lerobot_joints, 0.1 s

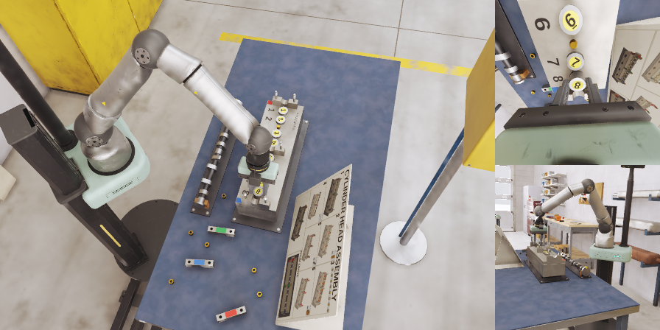R joints 21 38 -38 98 15 51 77, 361 -428 140, -14 -12 -98, 65 -76 0, 32. Torso joints 575. Base. Camera 64 -971 1347, 23 46 -86, 83 -55 -7
{"j1.pos": 21.0, "j2.pos": 37.6, "j3.pos": -38.5, "j4.pos": 98.0, "j5.pos": 15.3, "j6.pos": 51.1, "j7.pos": 76.7, "grip.pos": 29, "t1.pos": 575.3, "forward.pos": 0.0, "left.pos": 0.0, "turn_left.pos": 0.0}

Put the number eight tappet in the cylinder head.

{"j1.pos": 21.2, "j2.pos": 38.3, "j3.pos": -38.1, "j4.pos": 98.3, "j5.pos": 15.8, "j6.pos": 50.0, "j7.pos": 76.6, "grip.pos": 0, "t1.pos": 575.3, "forward.pos": 0.0, "left.pos": 0.0, "turn_left.pos": 0.0}
